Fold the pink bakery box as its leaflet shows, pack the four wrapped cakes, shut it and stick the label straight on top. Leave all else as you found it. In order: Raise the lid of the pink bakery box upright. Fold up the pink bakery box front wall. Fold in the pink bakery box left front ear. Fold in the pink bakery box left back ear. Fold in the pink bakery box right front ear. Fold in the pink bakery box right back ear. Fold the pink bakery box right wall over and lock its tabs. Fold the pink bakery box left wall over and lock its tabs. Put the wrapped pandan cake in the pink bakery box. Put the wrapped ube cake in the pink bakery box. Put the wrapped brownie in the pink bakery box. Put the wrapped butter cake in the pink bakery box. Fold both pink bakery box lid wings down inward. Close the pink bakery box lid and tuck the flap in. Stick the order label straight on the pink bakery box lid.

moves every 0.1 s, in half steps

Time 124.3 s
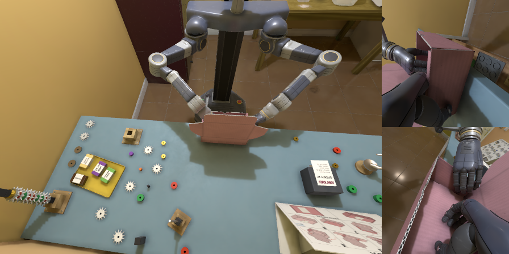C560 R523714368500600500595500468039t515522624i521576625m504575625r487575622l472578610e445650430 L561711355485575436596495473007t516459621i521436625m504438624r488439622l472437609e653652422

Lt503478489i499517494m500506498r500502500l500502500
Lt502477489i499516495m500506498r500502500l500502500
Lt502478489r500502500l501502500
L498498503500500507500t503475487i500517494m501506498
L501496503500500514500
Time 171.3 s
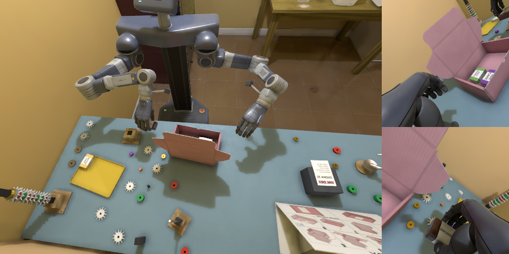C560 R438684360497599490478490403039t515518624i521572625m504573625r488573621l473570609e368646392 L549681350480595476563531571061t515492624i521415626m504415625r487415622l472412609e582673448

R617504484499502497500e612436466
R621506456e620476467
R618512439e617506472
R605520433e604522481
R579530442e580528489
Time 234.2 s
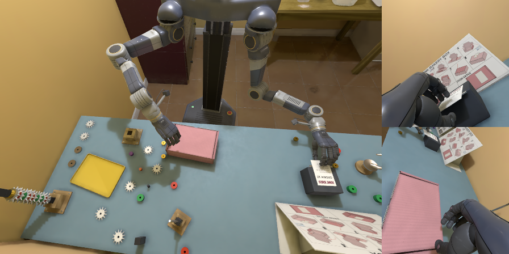C560 R465681341500600500576500435031t515524624i521570625m504570625r488570622l473573609e404630423 L635699315497564424502576564030t515476624i521431625m504431625r488431622l472428609e584697421

Lt500497500i500504500m500504500r500505500l500505500
Lt500497500i500504500m500504500r500505500l500505500
Li500504500m500504500r500505500l500505500
Lt500497500i500504500m500504500r500505500l500506500
Lt500497500i500504500m500504500r500505500l500506500
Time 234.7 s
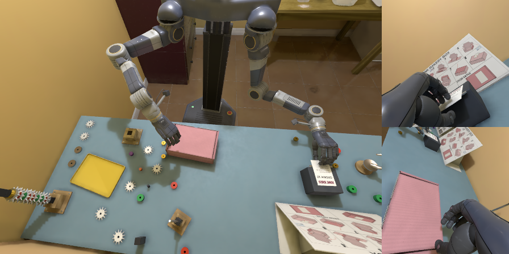C560 R465681341500600500576500435031t515524624i521570625m504570625r488570622l473573609e404630423 L635699315497564424502576564020t515472624i521436625m504436625r488438622l472436610e584697421

Lt500497500i500504500m500504500r500505500l500506500
Lt500496500i500504500m500504500r500505500l501506500
Li500504500m500504500r500505500l501506500
Lt499496500i500504500m500504500r500505500l500506500
Lt499496500i500505500m500505500r500505500
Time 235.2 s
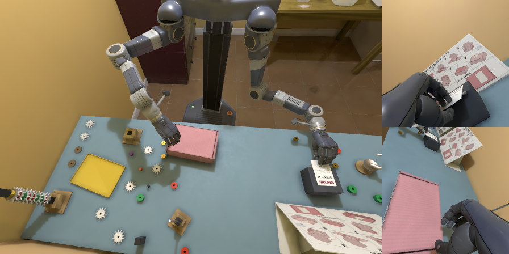C560 R465681341500600500576500435031t515524624i521570625m504570625r488570622l473573609e404630423 L635699315497564424502576564009t515467624i521442625m504442625r488446622l472445610e584697421

Lt500496500i500505500m500505500r500504500
Lt500496500i500505500m500502500
Lt500496500i500505500m500499500
Lt500496499i500502499m500502499l501502500
Lt501492498i499504498m500503499r500502499
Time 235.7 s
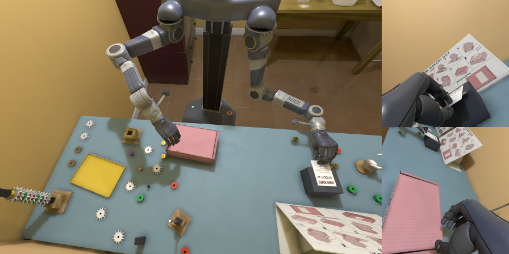C560 R465681341500600500576500435031t515524624i521570625m504570625r488570622l473573609e404630423 L635699315497564423502577564004t515464624i521446626m504444625r488448622l472448610e584697421

Lt501492497i499505497
Lt501489497i499507498m501505499r500503499l500503500
Lt501489496i500507498m501506498
L499502502500500500500t501488496
L499502502t501487495i500508497m500506497r501503499
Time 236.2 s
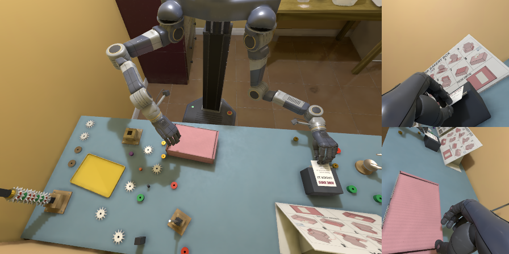C560 R465681341500600500576500435031t515524624i521570625m504570625r488570622l473573609e404630423 L635698315497564423503577564001t515463624i521447626m504445626r487449622l472451610e584697421

Lt501486495m500506497
L501496503
L501486503t501484494i499509496m500507497r500503498
L499474504e507498504
L500466507t501484494i499511496r500504498
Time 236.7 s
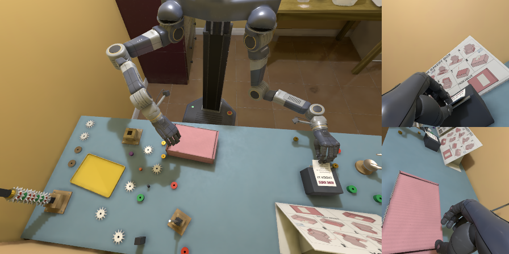C560 R465681341500600500576500435031t515524624i521570625m504570625r488570622l473573609e404630423 L634695315497564423503577564000t515459623i521448625m503448625r488450621l472451610e585696422

L502460511
L499458512i499511495m501505497r500501500
L498456513
L501452517
L502448523
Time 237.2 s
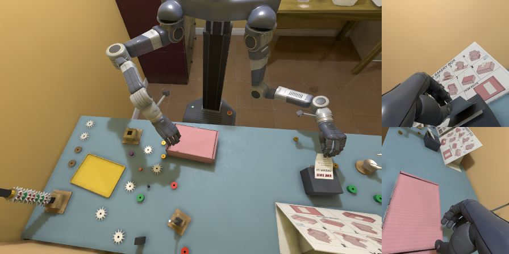C560 R465681341500600500576500435031t515524624i521570625m504570625r488570622l473573609e404630423 L635683318497564423503577564000t515458623i522448625m504447625r488452621l472451610e586696422

L502446530
L502444537
L500440546
L500454539
L499478519
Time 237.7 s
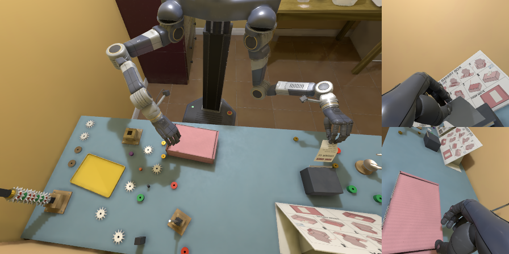C560 R465681341500600500576500435031t515524624i521570625m504570625r488570622l473573609e404630423 L635669328497564423502577564000t515458623i522448625m504447625r488452621l472451610e587696423

hold
hold
hold
L458498508
L416500514500502500500
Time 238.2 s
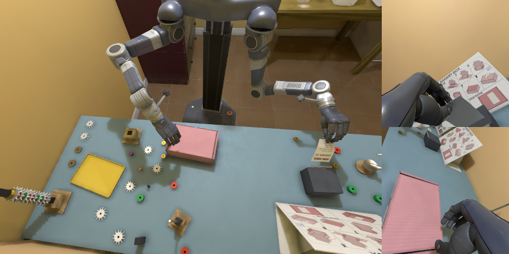C560 R465681341500600500576500435031t515524624i521570625m504570625r488570622l473573609e404630423 L629669329497564423503577564000t515458623i522448625m504447625r488452621l472451610e585697424

L398500516
L401500515499502502500
L402500514
L403500515499504502500
L402500516
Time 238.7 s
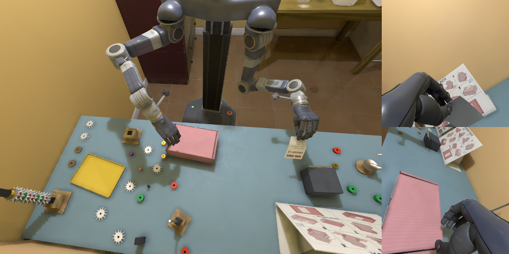C560 R465681341500600500576500435031t515524624i521570625m504570625r488570622l473573609e404630423 L601670333495564423503577564000t515458623i522448625m504447625r488452621l472451610e571701437

L403500515502502501500
L402500514502504501500
L403502515
L403502515499502502500
L403500515499502502500
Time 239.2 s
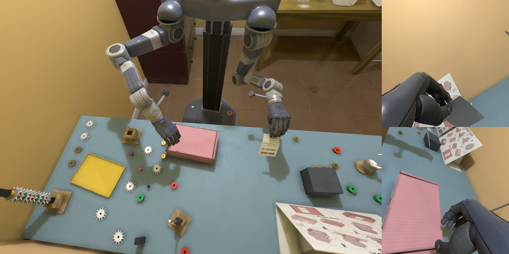C560 R465681341500600500576500435031t515524624i521570625m504570625r488570622l473573609e404630423 L574670336493564424504577564000t515458623i522448625m504447625r488452621l472451610e564701452

L403500515
L403502515502504501500
L403502515
L406502514500502500500t502487495i498512495m501507497r500501500e500498514
L406500514499502502500
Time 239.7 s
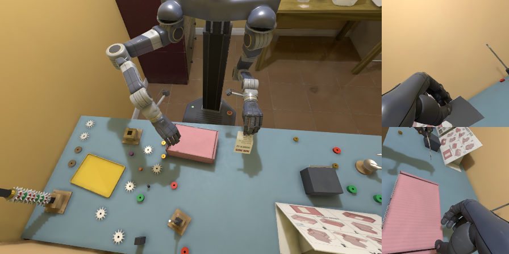C560 R465681341500600500576500435031t515524624i521570625m504570625r488570622l473573609e404630423 L546671340490564424505576564000t515458623i521448625m504448625r488452621l472451610e564700460

L406500514499502502500
L403502515
L403500515502502501500
L403500515502504501500
L403500515
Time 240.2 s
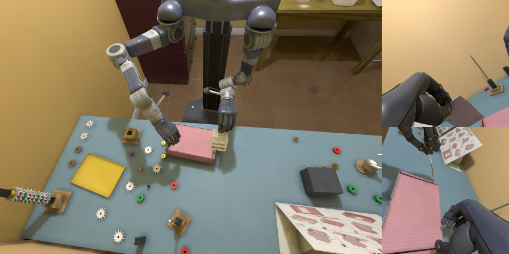C560 R465681341500600500576500435031t515524624i521570625m504570625r488570622l473573609e404630423 L519671344488565425506576565000t515459623i521448625m505448625r488452621l472451610e569701452

L405500513
L406500514499502502500
L405500516
L403500515
L403498515501502503500
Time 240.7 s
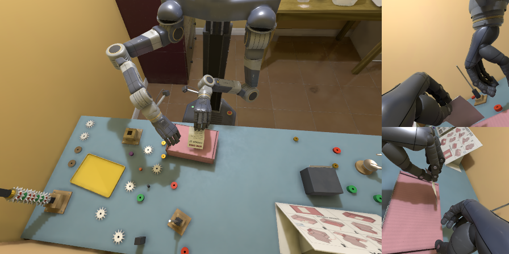C560 R465681341500600500576500435031t515524624i521570625m504570625r488570622l473573609e404630423 L492671347487564424506577564000t515459623i521448625m505448625r488452621l472451610e570698419

L411498515
L447498510
L484500506500502500500
hold
hold
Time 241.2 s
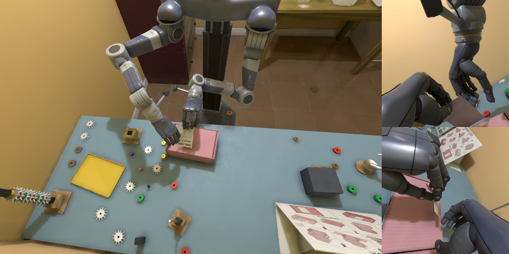C560 R465681341500600500576500435031t515524624i521570625m504570625r488570622l473573609e404630423 L482671349485564424506577564000t515459623i521448625m505448625r488452621l472451610e562694410

L504498501
hold
L502506497499504497500
L503518488499508490500e521502502
L504522486498508489500
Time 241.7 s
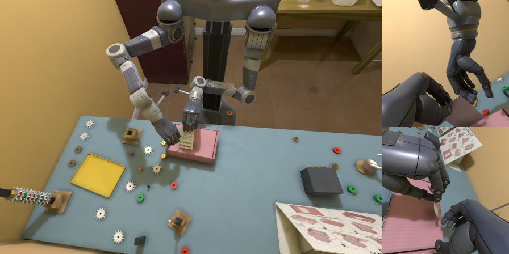C560 R465681341500600500576500435031t515524624i521570625m504570625r488570622l473573609e404630423 L482674347486564425512577563000t515459623i521448625m505448625r488452621l472451610e564694410

L504522493
L504522505
L504520515497500501500
L507522522494500501500
L510524528494500501500
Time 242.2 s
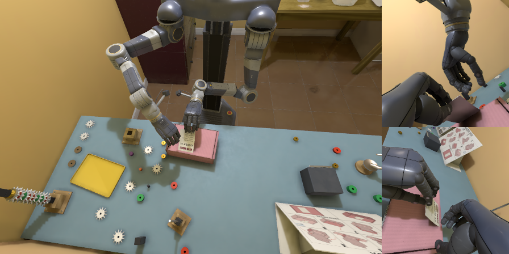C560 R465681341500600500576500435031t515524624i521570625m504570625r488570622l473573609e404630423 L483680350485562423513578561000t515459623i521448625m505448625r488452621l472451610e568697416

L509526530494500501500
L507526526493500503500
L507530522493500503500
L507532519494500501500
L506534516494500501500
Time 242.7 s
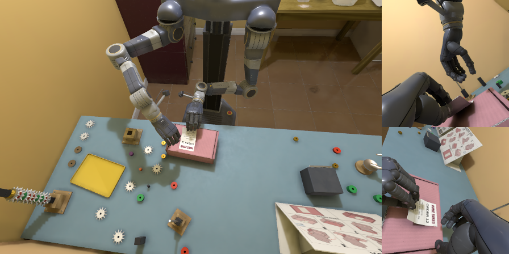C560 R465681341500600500576500435031t515524624i521570625m504570625r488570622l473573609e404630423 L485688356484557420512582556000t515459623i521448625m505448625r488452621l472451610e571700428

L506534513494500501500
L505526511t502488496r500501500
L503512507
hold
Lt502487495i499511495r501503499
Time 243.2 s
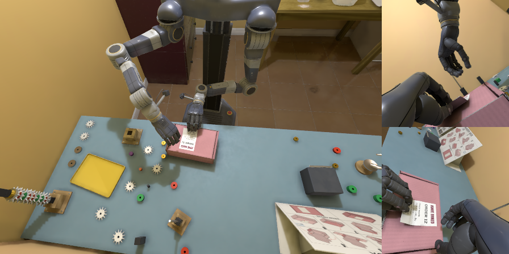C560 R465681341500600500576500435031t515524624i521570625m504570625r488570622l473573609e404630423 L485693357484556419512583555000t516459623i521449625m505449625r487452621l472451610e572701434

hold
hold
R546518490500494500500
R585536480500488500500
R579542483500490500500e545520451 L503500499499500502500
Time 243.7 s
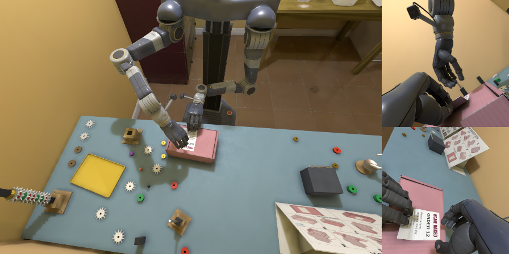C560 R476686339500600500579500439031t515524624i521570625m504570625r488570622l473573609e409633417 L485693357484556419512583555000t516459623i521449625m505449625r488452621l472451610e572701434

R548538489499494502500e529514471 Le501498491
R525536495e517518485
R513538499e509518494
R507536500e506518499 Lm500505497r501503498
R506532502 L502498501
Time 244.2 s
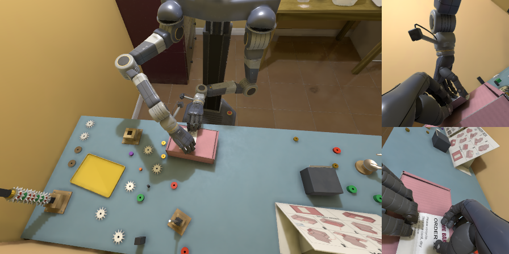C560 R481696337500600500580500440032t515523624i521570625m504570625r488570622l473573609e414637413 L485693357484555418512583554000t516460623i521449625m505449624r488453621l472451610e572701433

R503518502
hold
Lr500501499
Rm500500501
Lt501490496i499508497m500504498
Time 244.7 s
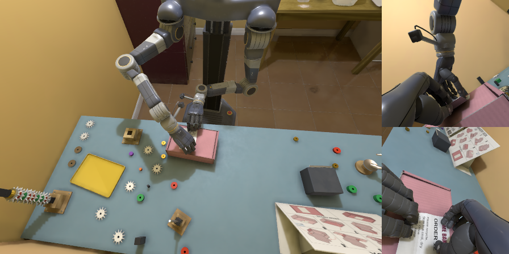C560 R482696337500600499580500440032t515523624i521569625m504570625r488570622l473573609e414638413 L485693357484555418512583554000t516460623i521449625m505449624r488453620l472451610e572701433

Rt501502500i499501501 L501496498t500497499i500503499m500501499r500501500
Ri499502501 L501492498t500501500i500499500m500499500r500499500l500499500
L501492498t500502500i500498500m500498500r500498500l500497500
Rt501503500m500501501 L501494496t500503500i500496500m500496500r500496500l500496500
Lt500504500i500495500m500495500r500495500l500495500
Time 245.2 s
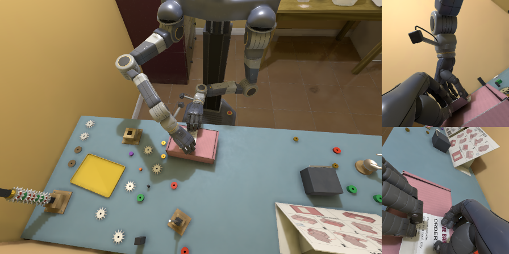C560 R482696337500600499580499440032t515522624i521569625m504569625r488570622l473573609e414638413 L485691357484555418512583554001t516462624i521446625m505446624r488451620l473448610e572701431

L501496498t500511500i500489500m500490500r500490500l500486500
Rt501504500i500503501m500502501 L500496500503500499500t499512500r500486501
L501498498508500498500t499512501m500493501l500493500
L502498497519500496500t499508500r499493501l500495500
L502496497533498493500i500499500
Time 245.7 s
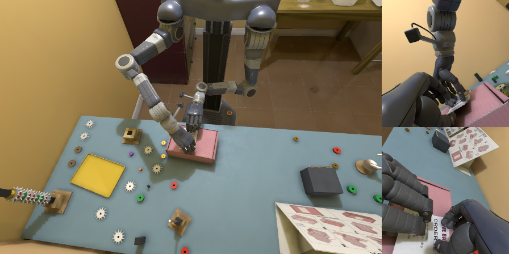C560 R482696337500600499580499440030t515525625i521569626m504569625r488570622l473573609e414638413 L485691356486564425513576563025t516476624i521436625m505436625r488436621l472435610e571700428

Ri501503500 L501496498539500492500t499502500
L500498500539502492500t499501500m499500500r500499500
Rm500503501 L501498503536500493500t499500500
Ri500503500 L501498506536500493500
Rt500501499 L502500508534500492500t500497500
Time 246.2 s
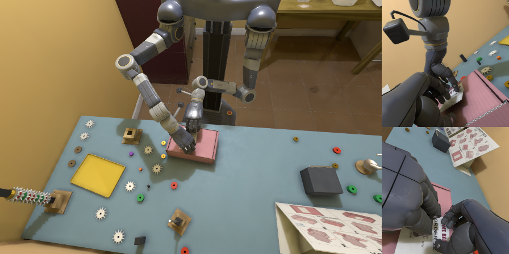C560 R482696337500600499580499440030t515525625i521571625m504570625r488570622l473573609e414638413 L485692357491587452518549586025t514476624i521436625m504435625r487435621l472433610e565696415

L502500508531500494500t500495500
L502498511521500497500
Ri500502501 L504496515511500498500
Rt500501500 L506494516
Rt500500501m499503501 L506488516
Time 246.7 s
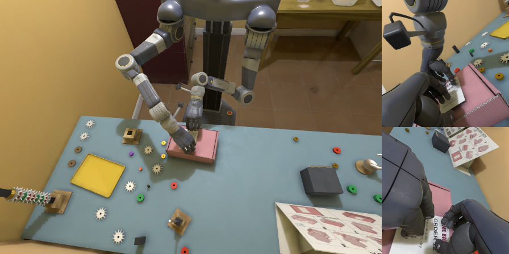C560 R482696337500600499580499440030t515525624i521570625m504569625r488570622l473573609e414638413 L486691361494593465519536591020t515471624i521436625m504435625r487435621l472433610e561694411

L507484522494500501500
L506482523492500502500
Rm500503501 L504490515
Rt500498500 L501498506
hold
Rt499498500i500502501
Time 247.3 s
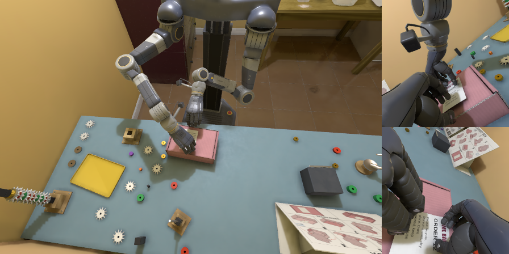C560 R482696337500600499580499440030t515525624i521570625m504570625r488570622l473573609e414638413 L487689365493592461519539590020t515471624i521436625m504435625r487435621l472433610e561695412

Rt499498500i500502501m500503502
Rt499498500
Rt499498500 L503498499
hold
L503500499
Ri500503500m501503501
hold
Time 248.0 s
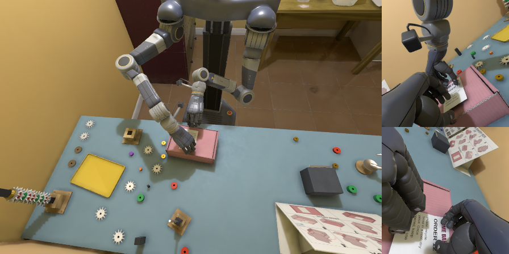C560 R482696337501600499580499440031t515523624i521569626m504570625r488570622l473573609e414638413 L487688365493592461519539590020t515471624i521436625m504435625r487435621l472433610e562695412

hold
R499500504 L522484500499504502500t500502500i500497500m500497500r500498500l500497500e517502504
R500486507 L544470498499508502500t500505500i500494500m500495500r500495500l500494500
R506478521i499500500m500501501 L563464496499512502500
R508476534t500501500i500498500m499498500 L571464495497514501500t500505500i500496500m500496500r500495500l500496499
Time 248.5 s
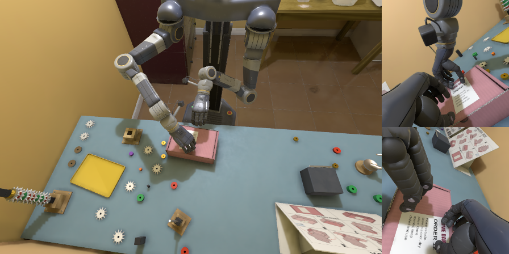C560 R482694338500600500580500440035t515523624i521572626m505573626r488570622l473573609e413637414 L495683364490592461523540589028t515475624i521431625m504431625r487431621l472428610e567697416

R509488540m499497499 L581466487498518499500t500505500i500495500m500495500r500495500l500496499
R509502537 L591468479501522498500l500496500
R508520524m500499499e496508507 L604470466502526501500t500507500i500493500m500493500r500493500l500493500
R504532512e499512504 L612470459500528500500t501504500i500497500m500497500r500497500l500497500e533502527
R501526506e502512501 L597474466497526501500t501507500i500494500m500494500r500494500l500494500e533498501
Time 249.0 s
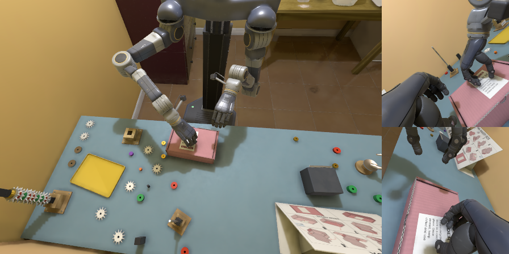C560 R484697346500600500580500440031t515524624i521570625m504570625r488570622l473573609e410637417 L521674357482592464542540581043t515482624i521423625m504424625r487423621l472421609e577699428

R501514503e501508498 L572482476497520501500e528496490
L538492487500510500500e517496489
R498510503 L511498495e504496493
R499498504t501500500i500502500
R499482509m500501501
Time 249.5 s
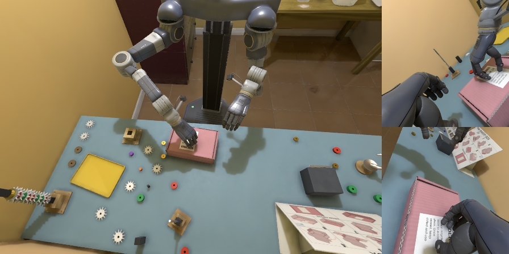C560 R484696346500600500580500440031t515524624i521570625m504570625r488570622l473573609e410637417 L531672353478591465549541577052t515487624i521420625m504420625r487419621l472417609e580699427

R504474522i500501500
R510480538
R509496540i500499500e489492512
R506508531e491494511
R502522518
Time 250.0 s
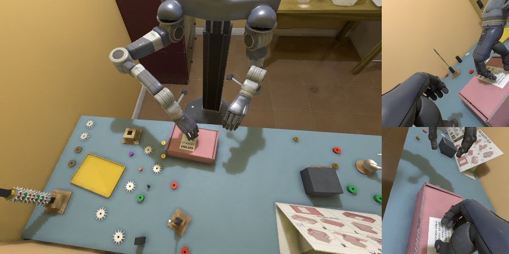C560 R485694354500600500580500440032t515524624i521570625m504571626r488570622l473573609e407634420 L531672353478591465549541577052t515487624i521420625m504420625r487419621l472417609e580699428

R503532509
R502524504
Rm500501500
R499510504
R498506503
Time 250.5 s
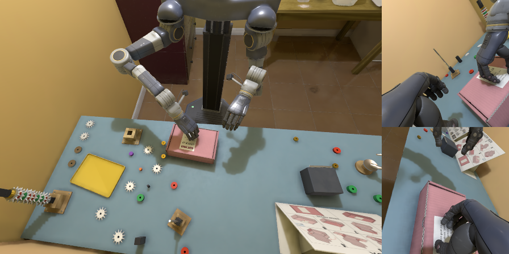C560 R486697355500600499580499440031t515524624i521569625m504569625r488570622l473573609e407636421 L531672353478591465549541577052t515487624i521420625m504420625r487419621l472417609e580699427

R498488503t500500501i500501501m500501501
R497466505
R491444503e491468506
R477434502t500497500i500502500m500502500r500503500l500503500e487464513
R453434505498506496500i500503499m500503499e476476532
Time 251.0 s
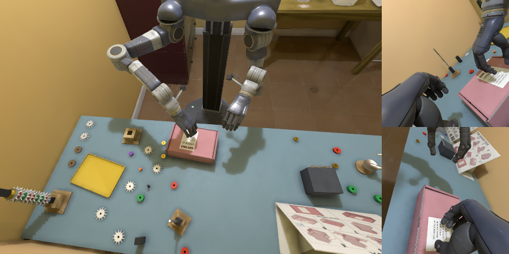C560 R483687355500600499580500440033t515523625i521571626m504571626r488571622l473573609e405630423 L531672353478591466549541577052t515487624i521420625m504420625r487419621l472417609e580699427

R430438511497514493500t500499499i500501499m500501499r500501500l500501500e461482558
R396440519492524490500t500492500i500508500m500508500r500508500l500508500e448488593
R377444526488532489500i500508500r500508500 Le502498497
R415464520493522493500t500493500l500506500
R472488510l500502500
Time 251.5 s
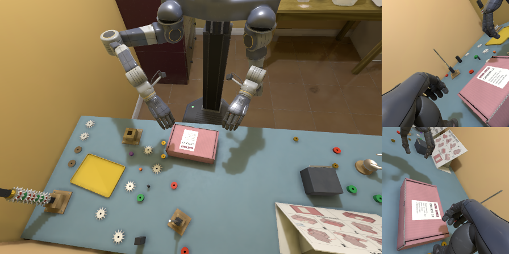C560 R458672359507599492566489426050t515515625i521580625m504579625r488580622l473582609e393627446 L530672353478591465549541577052t515487624i521420625m504420625r487419621l472417609e581699427

hold
hold
R503500499
hold
L501498506
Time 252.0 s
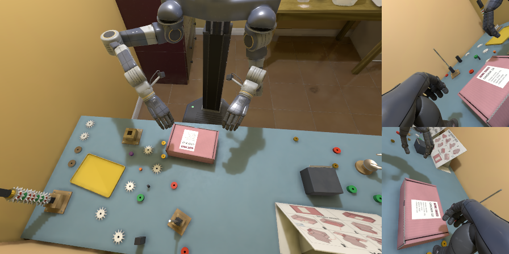C560 R458672359507599492566490426051t515514624i521580625m504580625r488581622l473583609e393627446 L531672353478591466549541577052t515487624i521420625m504420625r487419621l472417609e581699427

L501498506
hold
hold
hold
hold
